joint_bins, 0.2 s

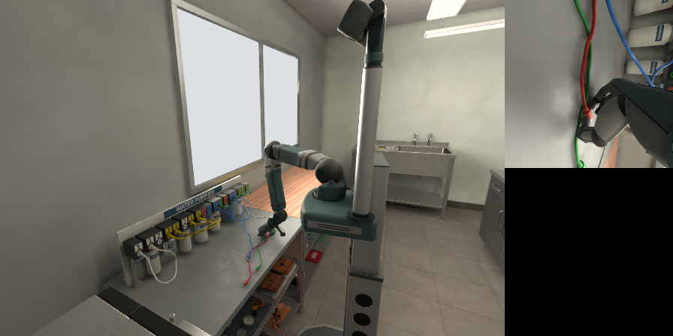R joints 31 75 118 -56 -64, 418 -239 3, 3 -64 -76, 94 28 -20, 9, tips 18 29 106, 18 64 107, 6 43 74. Torso joints 794. Base. Camera -6 1002 768, 37 -90 -25, -93 -37 -4

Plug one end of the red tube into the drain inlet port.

128 129 128 126 131 24 129 130 128 128 126 128 128 128 128 128 128 128 128
